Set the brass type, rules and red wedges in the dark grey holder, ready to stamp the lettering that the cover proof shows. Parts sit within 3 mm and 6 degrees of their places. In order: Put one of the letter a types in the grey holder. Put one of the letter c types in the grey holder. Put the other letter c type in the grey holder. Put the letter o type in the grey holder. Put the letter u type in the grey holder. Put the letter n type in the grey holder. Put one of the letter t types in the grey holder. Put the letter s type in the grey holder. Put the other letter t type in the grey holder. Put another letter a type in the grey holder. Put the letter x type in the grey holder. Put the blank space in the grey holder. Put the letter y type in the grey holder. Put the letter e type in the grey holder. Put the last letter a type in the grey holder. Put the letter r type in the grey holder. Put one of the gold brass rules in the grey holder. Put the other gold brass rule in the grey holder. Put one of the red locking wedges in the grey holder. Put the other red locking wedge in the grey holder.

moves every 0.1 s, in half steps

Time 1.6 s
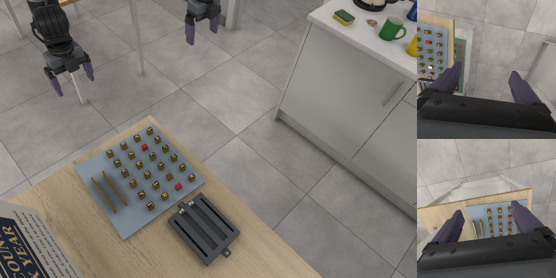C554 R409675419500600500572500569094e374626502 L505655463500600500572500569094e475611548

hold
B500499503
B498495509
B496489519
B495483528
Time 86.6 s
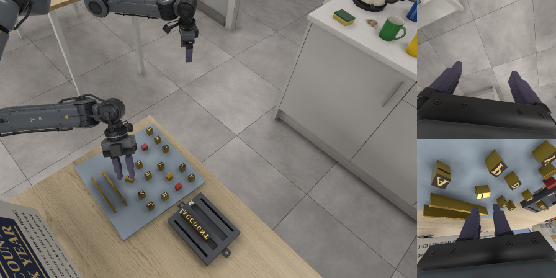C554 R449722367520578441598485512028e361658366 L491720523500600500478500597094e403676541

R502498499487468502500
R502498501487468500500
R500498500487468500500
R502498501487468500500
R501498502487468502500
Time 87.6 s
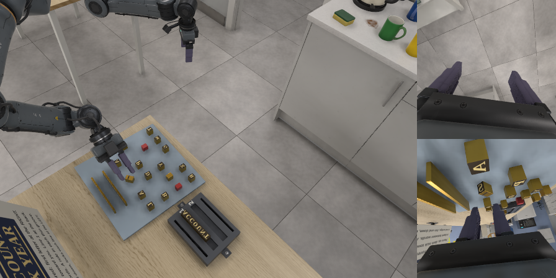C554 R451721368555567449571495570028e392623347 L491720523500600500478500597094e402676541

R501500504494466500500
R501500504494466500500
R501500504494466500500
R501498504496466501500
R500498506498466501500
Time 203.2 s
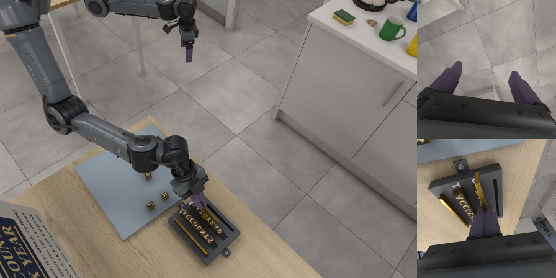C554 R512718343537589474572490568005e409678392 L491720523500600500478500597094e402676541

R577512486e554458468
R555522492501498496500
R526522496501498496500
R509516499
R502508501
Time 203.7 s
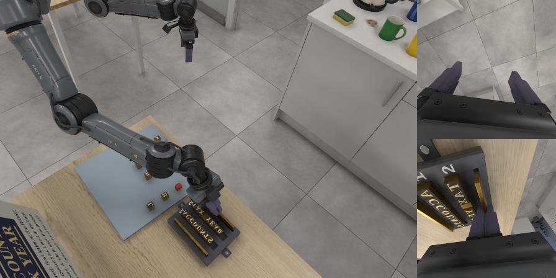C554 R522723341539589475571488569005e418671388 L491720523500600500478500597094e403676541

hold
hold
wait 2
R500502500
R500506500
R496506501
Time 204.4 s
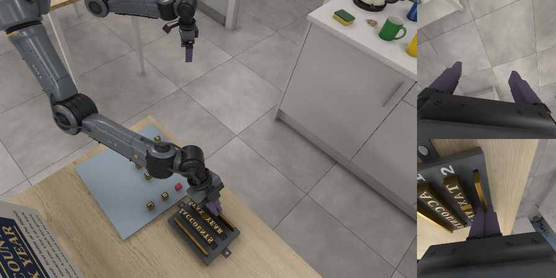C554 R522724341539588475571488569005e418671388 L491720523500600500478500597094e403676541

R494504500498500501500
R498506501495500503500
R501508502494500506500
R501512502493500510500
R501512502494500513500
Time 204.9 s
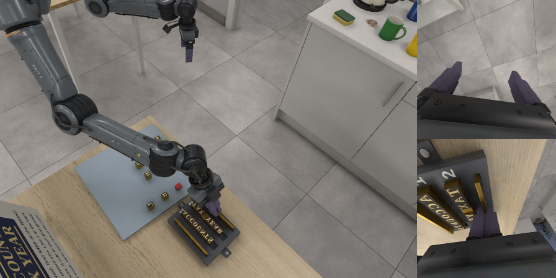C554 R522726341535589471572494569005e419670387 L491720523500600500478500597094e403676541

R502508501496500511500
R502504501498500508500
R500502500499500504500
R500500500
hold
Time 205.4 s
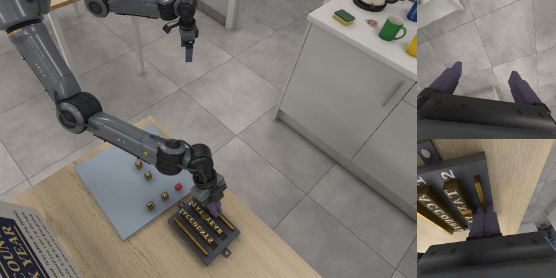C554 R522728341529591469572500569005e422668387 L491720523500600500478500597094e403676541

hold
R500500500500500500510
hold
hold
hold
R500496500
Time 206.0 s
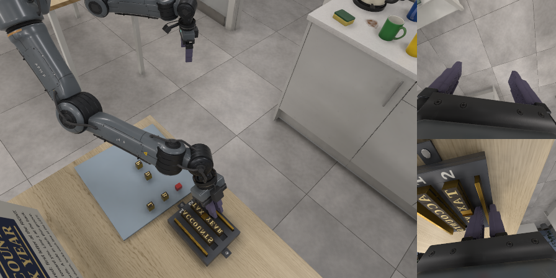C554 R522728341529591469572500569015e422668387 L491720523500600500478500597094e403676541

R500480500
R495468503497502497500
R479468514492504493500
R455478532490504491519
R433490549488504490500
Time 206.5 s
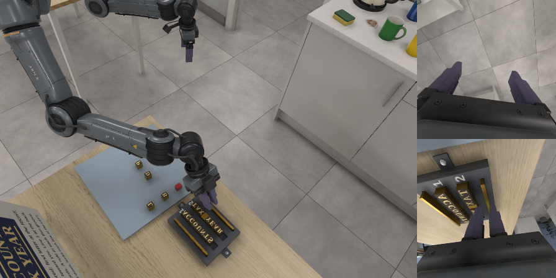C554 R515720346533587463574500567015e413673387 L491720523500600500478500597094e403676541

R420498557486504490500
R419500559488504490500
R425500553488504490500
R441504543489504488500
R457508531490504491500
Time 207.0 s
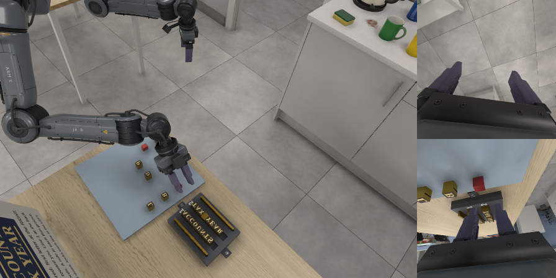C554 R496721360540578452577500564034e385677382 L491720523500600500478500597094e403676541

R478514518494502494500
R494514506
hold
R500504500
hold
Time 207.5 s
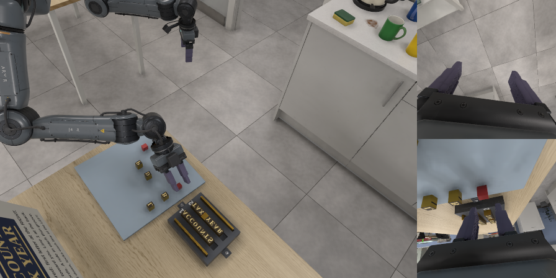C554 R494723361541577451577500564034e382673378 L491720523500600500478500597094e403676541

R500500500
R500502500
R499516502
R498528501e505490489
R498528499
R498520499
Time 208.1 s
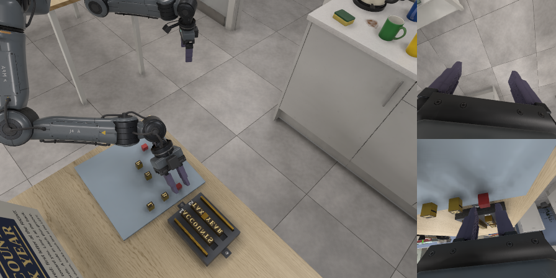C554 R494728361541577451577500564034e382672376 L491720523500600500478500597094e403676541

hold
R500502500
R501500498500500500475
hold
hold
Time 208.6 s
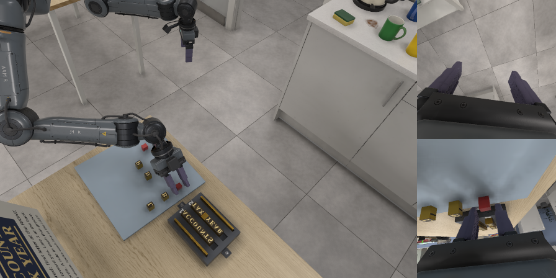C554 R494729361541576451577500564034e382672376 L491720523500600500478500597094e402676541

hold
hold
hold
hold
R500490500
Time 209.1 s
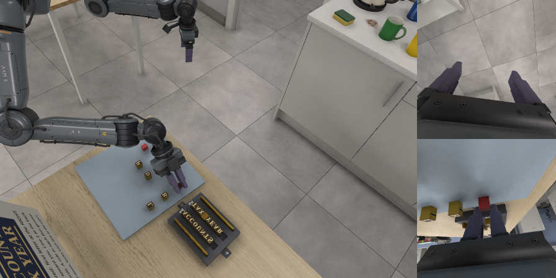C554 R494728361541577451577500564018e382672376 L491720523500600500478500597094e402676541

R502476499
R507462490
R515448477500498500500
R526450456502498499500
R539464434502498499500
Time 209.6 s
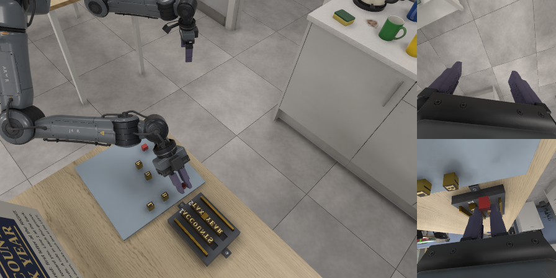C554 R498717354542577452576498565018e383675380 L491720523500600500478500597094e402676541

R547480420501498498500
R551488415501498498500e554488487
R549494415501498498500
R549498415501498498500
R550498417501496498500
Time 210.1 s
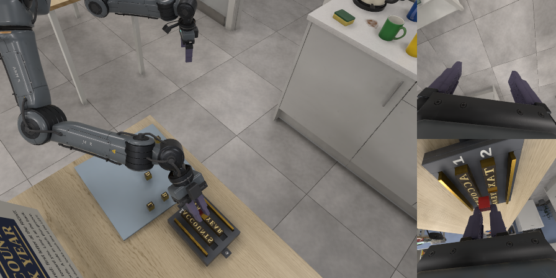C554 R512716331544577454575497566018e399672378 L491720523500600500478500597094e402676541

R550498417501496498500
R548498418501498498500
R544500424501498498500
R528516448501498498500
R511536478501498498500
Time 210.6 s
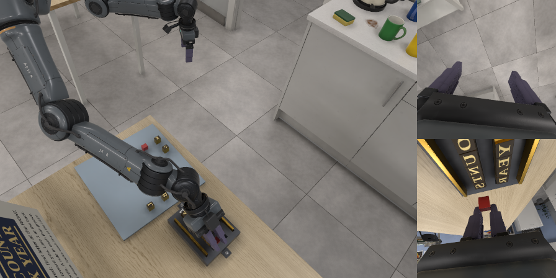C554 R523718313547577456573495568018e417662375 L491720523500600500478500597094e402676541

R501540498
R499528504
R500510500
hold
hold
hold
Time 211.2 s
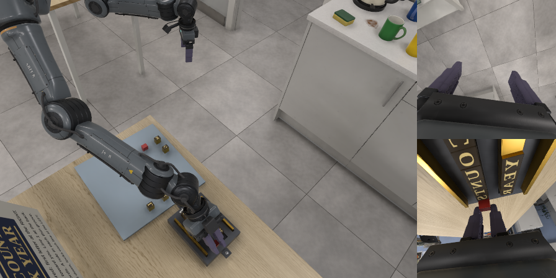C554 R523723313547577456573495569018e418662376 L491720523500600500478500597094e403676541

R500502500
R500506500
R499508502
R498510501
R496510499497500503500
